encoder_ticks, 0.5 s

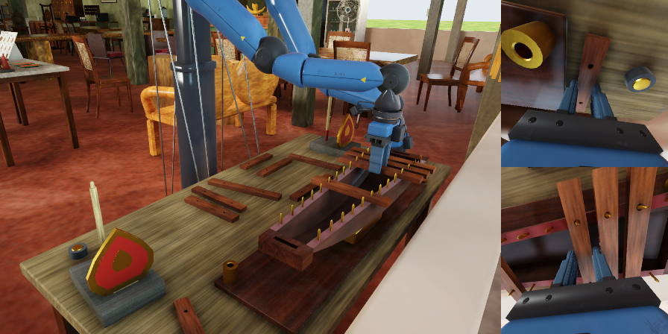R joints -13 45 45 0 -90 13, 664 -81 134, 0 0 -100, 1 100 0, 31. L joints -2 26 55 0 -64 1, 649 199 18, 30 0 -95, 2 100 0, 27. Torso joints 721. Base. Camera 955 -966 503, -58 71 -40, 77 64 1
1901,2560,2560,2050,1023,2199,31,2027,2349,2670,2045,1321,2058,27,721,0,0,2048

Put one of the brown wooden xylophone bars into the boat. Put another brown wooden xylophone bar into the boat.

1896,2522,2685,2046,944,2186,44,2023,2331,2752,2044,1259,2062,0,721,0,0,2048
